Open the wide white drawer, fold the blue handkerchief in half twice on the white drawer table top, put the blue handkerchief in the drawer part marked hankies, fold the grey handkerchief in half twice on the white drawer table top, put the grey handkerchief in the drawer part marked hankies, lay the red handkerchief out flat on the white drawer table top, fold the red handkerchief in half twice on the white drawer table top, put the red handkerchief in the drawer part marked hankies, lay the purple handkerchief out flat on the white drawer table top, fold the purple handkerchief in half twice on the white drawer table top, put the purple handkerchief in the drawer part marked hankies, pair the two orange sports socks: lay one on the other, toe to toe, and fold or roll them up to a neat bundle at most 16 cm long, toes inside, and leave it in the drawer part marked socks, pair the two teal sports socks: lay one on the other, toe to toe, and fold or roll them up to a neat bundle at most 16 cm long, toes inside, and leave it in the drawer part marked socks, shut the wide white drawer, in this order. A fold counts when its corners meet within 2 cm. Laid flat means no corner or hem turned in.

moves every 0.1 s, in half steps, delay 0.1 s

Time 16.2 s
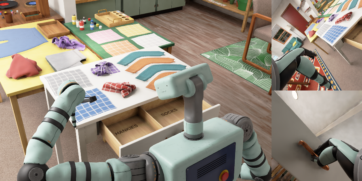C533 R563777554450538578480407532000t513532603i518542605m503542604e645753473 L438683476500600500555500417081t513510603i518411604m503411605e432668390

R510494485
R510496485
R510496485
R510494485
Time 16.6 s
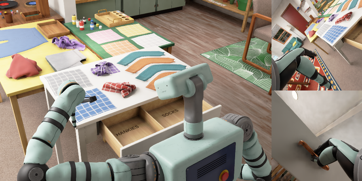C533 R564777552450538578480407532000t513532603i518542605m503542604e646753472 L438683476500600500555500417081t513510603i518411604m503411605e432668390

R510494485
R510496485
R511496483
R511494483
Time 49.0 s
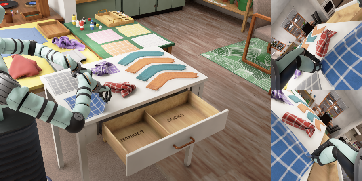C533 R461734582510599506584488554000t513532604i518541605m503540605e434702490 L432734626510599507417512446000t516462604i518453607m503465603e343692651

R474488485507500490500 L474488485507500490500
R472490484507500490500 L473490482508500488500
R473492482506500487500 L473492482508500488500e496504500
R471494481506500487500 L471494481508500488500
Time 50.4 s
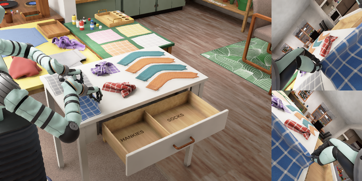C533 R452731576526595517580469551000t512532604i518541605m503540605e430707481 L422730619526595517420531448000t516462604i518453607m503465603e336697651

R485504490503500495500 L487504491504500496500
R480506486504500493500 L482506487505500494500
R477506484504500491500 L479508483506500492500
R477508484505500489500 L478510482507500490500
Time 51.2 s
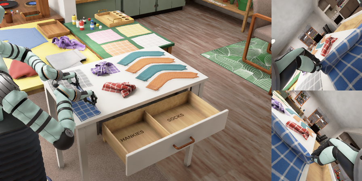C533 R446733571536590523576457549000t512532604i518541605m503540604e425712475 L417733615535591524424543451000t516462604i518453607m503465603e332703649

R479514488506498492500 L480514486505500489500
R480514486506498492500 L480516486504500491500
R480518486507500490500 L480518486506500492500
R481520488505500489500e499502497 L482518487507500490500
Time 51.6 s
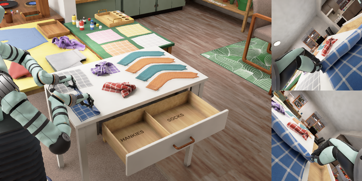C533 R442735569542587527573450547000t512532604i518541605m503539604e421714471 L413736613542587527427550453000t516462604i518453607m503465603e329707647

R483520489505500489500 L481520488507500490500
R484522487507500490500 L483522489507500490500
R484522487507500490500 L484522487507500490500
R485522490504500491500 L484520487504500491500e508500497
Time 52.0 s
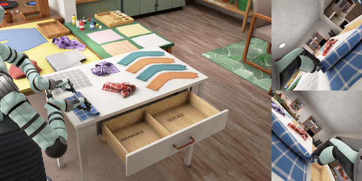C533 R439739566548582531569442544000t512533604i518541605m503539604e418716468 L410740611548582532431558456000t516462604i519452607m503465603e326711645

R485522490504500493500 L485522490504500493500
R487522491503500495500 L487524491504500496500
R488522492502500496500 L488524492504502497500
R490518493 L492518494
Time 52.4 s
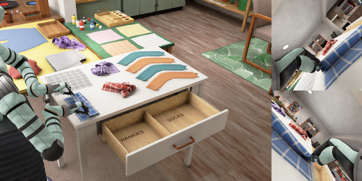C533 R436744564553578534565437543000t512533604i518541605m503539604e415718466 L407744609552578535435563458000t516462604i518452607m503465603e325714643

R493514496501500498500 L494512495501500498500
R496508498
L496504498
hold
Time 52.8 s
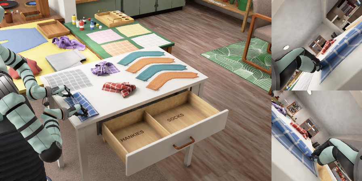C533 R435747564554577534565436542000t512533604i518541605m503539604e414719465 L406747608554577535435564458000t516462604i518452607m503465603e324715642

hold
R496500498 L496498498t501473484m501506496
R496498498503500499500t503522490i498487493m501497497 L496496498t500482491i498519492m500499499
R496498498t501503497i499504499m500510500 L496496498t498502498i499503497m499486502
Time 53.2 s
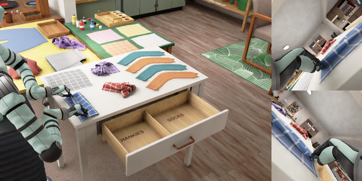C533 R435747564554577534565436542000t512533604i518541605m503539604e414719465 L406747608554577535435564458000t516462604i518452607m504465603e324715642

R494498499t500489500i500515501m500519502 Lt497516501i500491499m500476504
R494498499t500486501i499517500m501516501 L496498498501500498500t497519501i501487499m500479502
R496498498t500485502i500515500m501512501 L496498498t497518501i500488499m501486500
R496498498t500493501i500506500m500504500 L496498496t499508500i500495499m500495499
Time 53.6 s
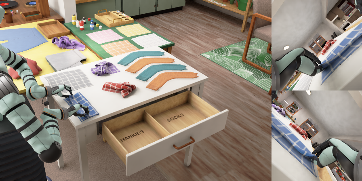C533 R435746564554576535564436541016t513526604i518553606m503555606e413719465 L406746608554577535436564458015t513473604i518446606m503445606e324715642

R495498497t500498500i500501500m500501500 L496498496t500502500m500499500
R495498497t500501500 L495498497i500501500
R495498497 L495498497
R495498497e517490511 L496498496
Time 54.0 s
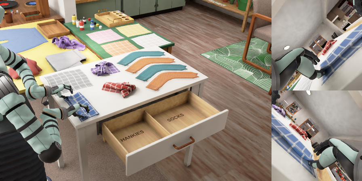C533 R435745563554576535564436541027t513519605i518559606m503559605e413719465 L406745607554576535436565459027t513481604i518441605m503441605e323715642

R495498497e517490511 L496498496t500499500
R496498496e512494508 L495498497
R493498496e508496506 L495498497
Re509496509
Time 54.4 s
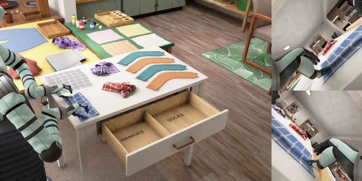C533 R434744563554576535564436541026t513520605i518559606m504559605e414719464 L405744607554576535436564458026t513480604i518442605m503441605e323715642

hold
R498502499 L496502498
hold
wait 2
R489500495500498500500 L490500493499500502500
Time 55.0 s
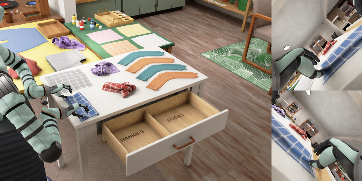C533 R434744563554576535564436541026t513520605i518559606m504559605e414719464 L405744607554576535436564459026t513480604i518442605m503441605e323715642

R480500490 L485500486
R476500486497500501500 L478498482497500501500
R472498484496500503500 L473496482496500503500
R479494485496498504500 L477494488497502505500e505492507
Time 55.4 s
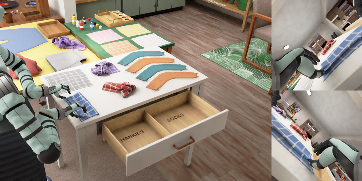C533 R430744561553577535565437542026t513520605i518559605m504559605e411719462 L401744604553578534435563457026t513480604i518442605m503441605e320717641

R487492487494496508500 L481494493496504509500e508484515
R494488490488494514500 L483490498492506516500e508476524
R498482490484490519500 L485482504488510523500
R500474491482488522500 L486472511486512524500
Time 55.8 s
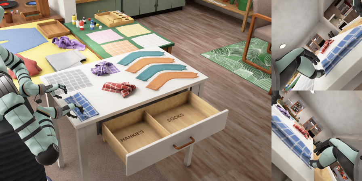C533 R428742558547582532568443547026t513520605i518559605m504559605e413718460 L398742603548583530429556457026t513480604i518442605m503441605e319715643

R500466491482488522500e547458508 L484466514486512524500
R500460491482488522500e550452512 L483462521488512525500
R502458492483488521500e549452513 L486458524488512525500
R501464494487490518500e542458514 L488464519490510520500
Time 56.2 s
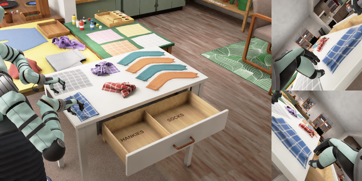C533 R428735556529593524571462560026t513520605i518559605m504559605e420710459 L394735606533593517417537459026t513480604i518442605m503441605e318706651

R498476495491494513500e531468513 L491474513494508513500
R497488496 L495486506496504507500
R496496498
hold
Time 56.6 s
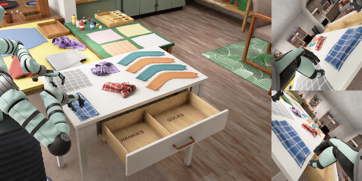C533 R428729555519596518571473566026t513520605i518559605m504559605e425704460 L393729610524597509411525463026t513480604i518442605m503441605e317695658

hold
hold
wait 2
R496504500 L497502496
hold
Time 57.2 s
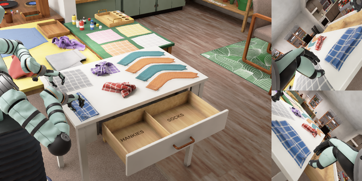C533 R428729555519596518571473566026t513520605i518559605m504559605e425704460 L393729610524597509411525463026t513480604i518442605m503441605e317695658

hold
hold
L511510496498496504500t500496500i500504500m500504500
L526520497496492509500t501493499i500504499m500503499
L538526496493490514500t500499500i500501500m500502500
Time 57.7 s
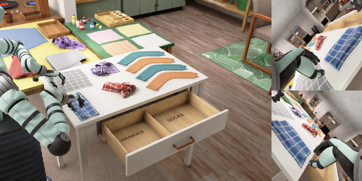C533 R428729555519596518571473566026t513520605i518559605m504559605e425705460 L394730610523597509411524461024t513479604i518442605m503442605e318696657

L542530496491488518500t500498500i500501500m500501500
L540530495491486518500t501489497i500507498m500504499
L533530496491486518500t500501500i500499500m500501500e552500481
L521528497492488516500t500493498i500504499m500503499
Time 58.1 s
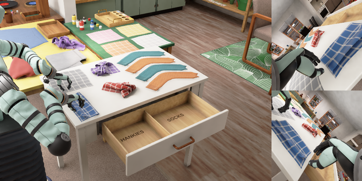C533 R428730555519596518571473566026t513520605i518559605m504559605e425705460 L403737610509599505413510452015t513474604i518446604m503445605e328699653

L510524498495490511500t499506502i500497502m500499501
L504522497497494505500t500499500i500500501m500501500
L500522496t499505502i500498501m500499501
L497522496t500503501m500499500
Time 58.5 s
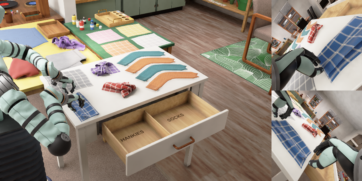C533 R428729555519596518571473566026t513520605i518559605m504559605e425704460 L407743609500600500416500445014t513473604i518446605m503446605e333701650

L497522496
L499518497
L499516497
L496512498
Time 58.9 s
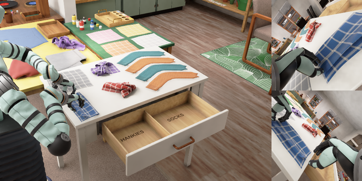C533 R428729555519596518571473566026t513520605i518559605m504559605e425704460 L407747609500600500416500445017t513476605i518446605m503445605e333703649

L496508498
L496504498
hold
hold
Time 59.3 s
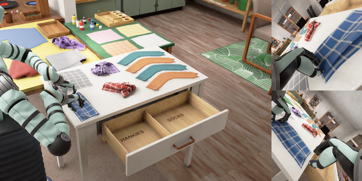C533 R428729555519596518571473566026t513520605i518559605m504559605e425704460 L407749609500600500416501445018t513476605i518446605m503445605e332703649

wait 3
L496500498
hold
hold
L496500498t500494500i500505500m500504500
hold
Lt500494500i500505500m500505500
Lt500495500i500505500m500505500
Lt500495500i500505500m500505500
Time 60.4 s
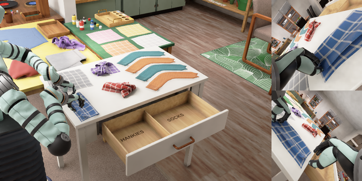C533 R428729555519596518571473566026t513520605i518559605m504559605e425704460 L407748609500600500416501445008t513470605i518450605m503449605e332703649

Lt500495500i500506500m500505500
Lt500494500i500506500m500505500
Lt500494500i500507499m500505500
Lt500492499i500507498m500505500
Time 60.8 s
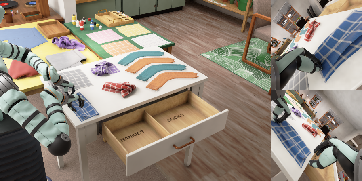C533 R428729555519596518571473566026t513520605i518559605m504559605e425704460 L407748609500600500416501445000t513467605i518455606m503455605e332703649

Lt500495499i500504499m500506500
Lt501486496i499508497m500503498
Lt502473490i497516493m501507495
Lt504463482i496524488m501511493
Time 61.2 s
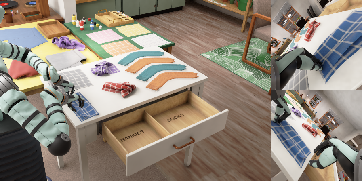C533 R428729555519596518571473566026t513520605i518559605m504559605e425704460 L407748609500600500416501445000t513466606i519456606m503458607e332703649

Lt505462480i495525487m501512493
hold
Lt506463480
hold
